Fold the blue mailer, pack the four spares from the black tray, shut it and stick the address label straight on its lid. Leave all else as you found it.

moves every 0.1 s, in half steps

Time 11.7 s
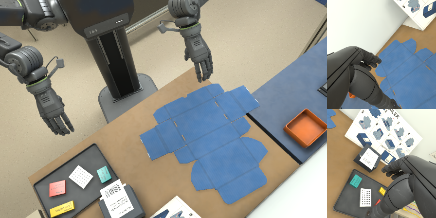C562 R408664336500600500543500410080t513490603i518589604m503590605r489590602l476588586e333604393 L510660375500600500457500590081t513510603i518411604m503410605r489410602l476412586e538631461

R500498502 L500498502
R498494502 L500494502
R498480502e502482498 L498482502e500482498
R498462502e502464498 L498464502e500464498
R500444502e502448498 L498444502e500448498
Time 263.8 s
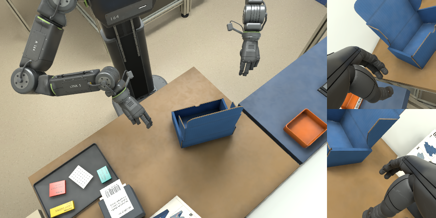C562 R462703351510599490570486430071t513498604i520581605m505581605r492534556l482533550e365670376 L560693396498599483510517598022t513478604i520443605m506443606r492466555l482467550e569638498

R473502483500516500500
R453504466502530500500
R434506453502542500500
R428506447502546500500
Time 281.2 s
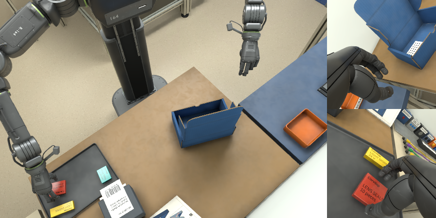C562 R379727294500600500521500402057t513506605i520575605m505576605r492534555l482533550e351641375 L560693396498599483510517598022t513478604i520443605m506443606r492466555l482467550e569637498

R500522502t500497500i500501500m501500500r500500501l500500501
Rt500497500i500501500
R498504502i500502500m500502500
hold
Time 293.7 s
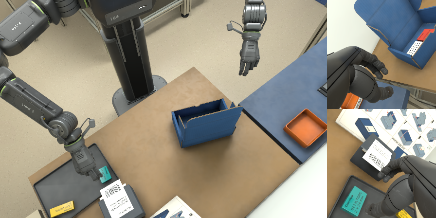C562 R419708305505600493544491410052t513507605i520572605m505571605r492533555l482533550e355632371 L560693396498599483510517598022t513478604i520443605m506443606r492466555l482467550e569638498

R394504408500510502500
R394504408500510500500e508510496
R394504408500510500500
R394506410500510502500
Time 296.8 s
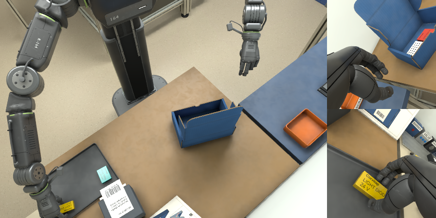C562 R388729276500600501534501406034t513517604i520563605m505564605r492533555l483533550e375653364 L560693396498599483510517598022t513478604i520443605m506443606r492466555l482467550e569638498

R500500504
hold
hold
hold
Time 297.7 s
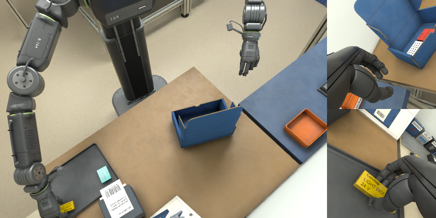C562 R388729276500600500534500406026t513519605i520558606m505558606r492533555l482533550e375654364 L560693396498599483510517598022t513478604i520443605m506443606r492466555l482467550e569638498

Rt501508498i499498499m500499499r500500499l500500499
Rt502517495i499495498m500496497r500500498l501500498
Rt502521493i499492497m500493496r500500497
R498494502m500491497l501500498
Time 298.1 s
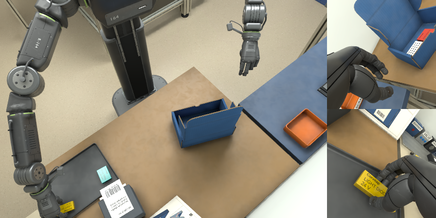C562 R388729276500600500534500406025t513521604i520559605m505559605r492533553l482533549e375654364 L560693396498599483510517598022t513478604i520443605m506443606r492466555l482467550e569638498

R500472502t502521494i498488497m499488497r500500498l500500498
R500442502498500498500t502520494r500500498l500500498
R500406504494500496500m499488496r500500498l500500498e442424506
R507386514490500496500
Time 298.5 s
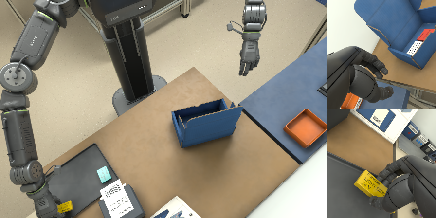C562 R388722275501600499534499406025t513521604i519558605m505558605r492533551l482533547e370648364 L560693396498599483510517598022t513478604i520443605m506443606r492466555l482467550e569638498

R532394537490496496500m500490496r500500498l500500498
R561416564490494494500
R586448585494492494500e443446532
R602470596496490496500t501521493r499501499l500501498
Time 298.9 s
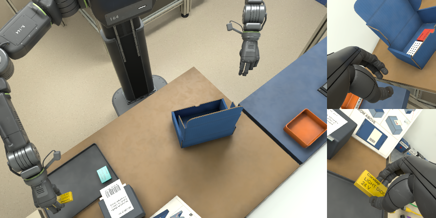C562 R396708282502600493536493407024t513521604i519558605m505558605r492533549l482533545e358633368 L560693396498599483510517598022t513478604i520443605m506443606r492466555l482467550e569638498

R608486600498490498500
R610490600498490498500
R610492600500490498500r500501499l500501499
R608492600500488498500
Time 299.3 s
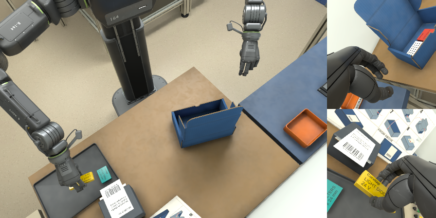C562 R413706298503600492541491409024t513521604i519558605m505558605r491534548l482534543e354632371 L560693396498599483510517598022t513478604i520443605m506443606r492466555l482467550e569638498

R608494600500488498500
R608494600498488498500e517504487
R608494600498490496500e527502481
R606494598498490498500r500501499
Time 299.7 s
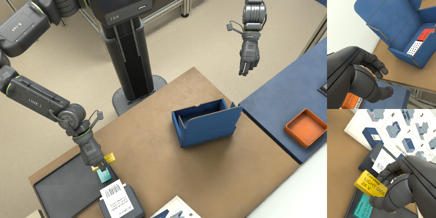C562 R431705314505599491546490412024t513521604i519558605m505558605r492535548l482535543e356633370 L560693396498599483510517598022t513478604i520443605m506443606r492466555l482467550e569638498

R606494598500490498500
R606494598500490498500
R606494598498490498500
R606494598498490498500e573514465
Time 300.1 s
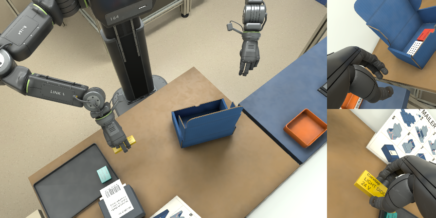C562 R449704329506599491551489414024t513521604i519558605m505558605r492536547l482535543e364635365 L560693396498599483510517598022t513478604i520443605m506443606r492466555l482467550e569638498

R606494600498488498500e583512465
R606492598500488498500e593512466
R606494600500488498500e603508468
R606492598498490498500e613504471
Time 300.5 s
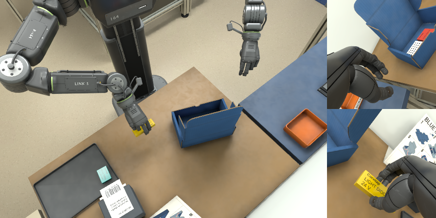C562 R466703345507599490556488418024t513521604i519558605m505558605r492536547l482535543e378637359 L560693396498599483510517598022t513478604i520443605m506443606r492466555l482467550e569638498

R608494594498490498500e625506479
R610494588498490498500e628508487
R617498575500490498500e632514497
R625498561500490498500e634516506
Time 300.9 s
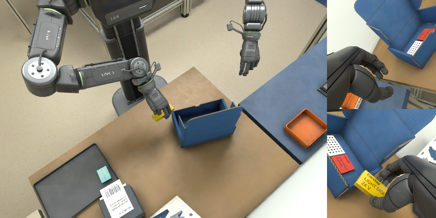C562 R485703359508599490560487421024t513521604i519558605m505558605r492536547l482535543e399638356 L560693396498599483510517598022t513478604i520443605m506443606r492466555l482467550e569638498

R632502541e637516516
R637504524500496500500
R640506508502502500500
R640508494504506502500
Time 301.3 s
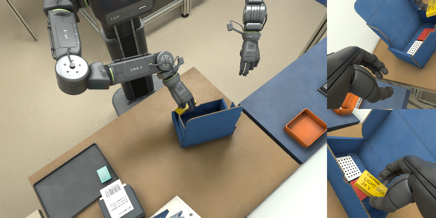C562 R507704364508599490562487423024t513521604i519558605m505558605r492536547l482535543e421641360 L560693396498599483510517598022t513478604i520443605m506443606r492466555l482467550e569638498

R639508484506512502500
R631510479506514502500e617534565
R591506482504512502500e586532554
R548502490
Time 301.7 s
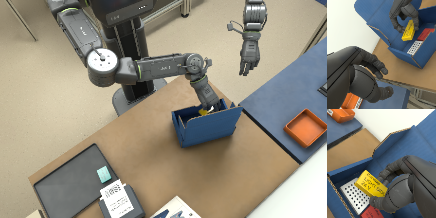C562 R529705362505600494557492418024t513521604i519558605m505558605r492536547l482535543e440646369 L561693396498599483510517598022t513478604i520443605m506443606r492466555l482467550e569638498

hold
R498500496
hold
hold
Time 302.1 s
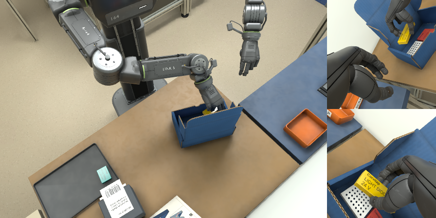C562 R531705361505600494556492418024t513521604i519558605m505558605r492536547l482535543e442647370 L560693396498599483510517598022t513478604i520443605m506443606r492466555l482467550e569637498

R502526492504510502500t500521494i500489497m500489496e515532517
R503552486510520506500e527550533
R503572482512532508500
R501576484510536506500
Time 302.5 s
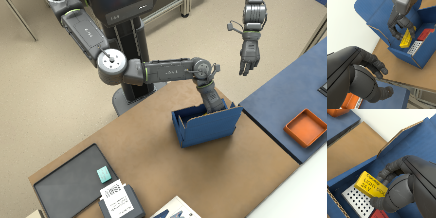C562 R532712359502600497549497413024t511520604i521557605m506558605r492536547l482535543e445653374 L560693396498599483510517598022t513478604i520443605m506443606r492466555l482467550e569637498

R500576488506538504500
R498572490502538502500t503522494i498491498
R498558494500532500500
R496544498500522498500
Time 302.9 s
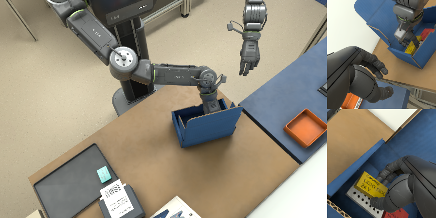C562 R532724357500600500530500405025t511520605i520557605m506558605r492536547l482535543e451659383 L560693396498599483510517598022t513478604i520443605m506443606r492466555l482467550e569637498

R496526500500512498500
Rt504522493
hold
hold
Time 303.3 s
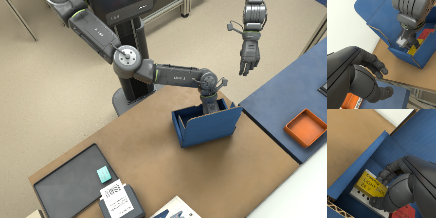C562 R532727357501600501525500403025t512520605i520557606m506558605r492536547l482535543e453661386 L560693396498599483510517598022t513478604i520443605m506443606r492466555l482467550e569637498

hold
hold
R496498500
R494498500
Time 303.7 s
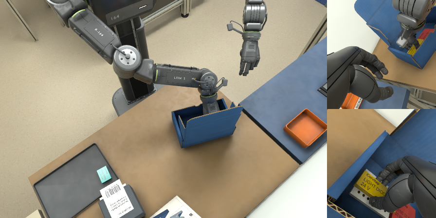C562 R532727357501600500525500403024t513520605i520558606m506558605r492536547l482535543e453661386 L560693396498599483510517598022t513478604i520443605m506443606r492466555l482467550e569637498

hold
R494498500
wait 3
R496500500
R496504500
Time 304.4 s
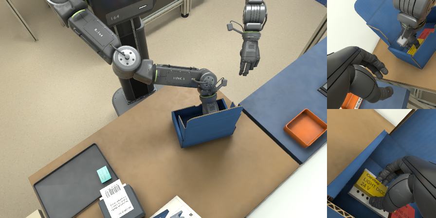C562 R532728357501600500525500403024t513520605i520558606m506558605r492536547l482535543e452661385 L560693396498599483510517598022t513478604i520443605m506443606r492466555l482467550e569637498

R496508500
R496498500
hold
hold
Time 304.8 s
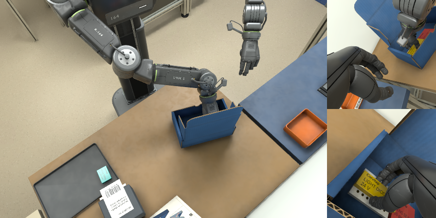C562 R532728357501600500525500403024t513520605i520558606m506558605r492536547l482535543e452661385 L560693396498599483510517598022t513478604i520443605m506443606r492466555l482467550e569638498

hold
R496498502
hold
Rt502517495i499492498m499491497
Rt501507499i500497499m500497499
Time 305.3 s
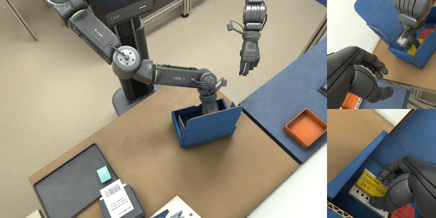C562 R532727357501600500525500403025t513520605i520558606m505558605r492536547l482535543e452661385 L560693396498599483510517598022t513478604i520443605m506443606r492466555l482467550e569638498

Rt500499500i500501500m500501500
Rt500499500i500501500
Rt500498500i500502500m500502500
Rt500498500i500502500m500502500
Rt500495500i500505500m500505500r500500501l500500501
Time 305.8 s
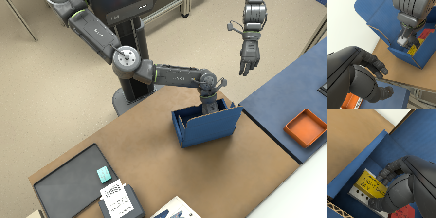C562 R532727357501600500525500403030t513517605i520560606m505560605r492536547l482535543e452661385 L560693396498599483510517598022t513478604i520443605m506443606r492466555l482467550e569637498

Rt500489500i500510500m500510500r500500503l500499503
Rt500486500i500514500m500515500r500499503l501498503
Rt500484500i500516500m500519500r500498506l501499504
Rm500517499r500500503
